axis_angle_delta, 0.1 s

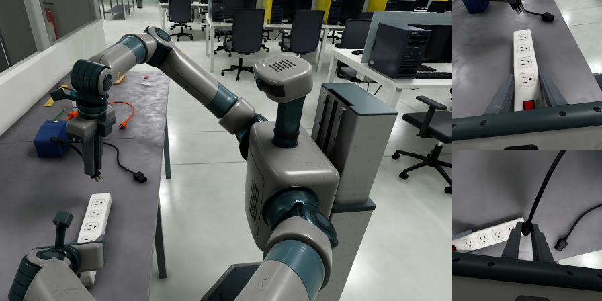R 564 -56 979, 18 -7 -98, -39 -92 0, 21. L 551 121 885, 3 -82 -57, -100 -4 0, 52. Base. Camera 317 664 1453, -14 -85 -51, -99 14 4

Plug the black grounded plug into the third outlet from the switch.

right position: -0.8 2.2 0.5; rotation: -0.24 -0.71 0.66 12.1; gripper: 0.0
left position: 0.0 0.0 0.0; rotation: -0.80 0.49 0.36 0.2; gripper: 4.1
base: 0.0 0.0 0.0
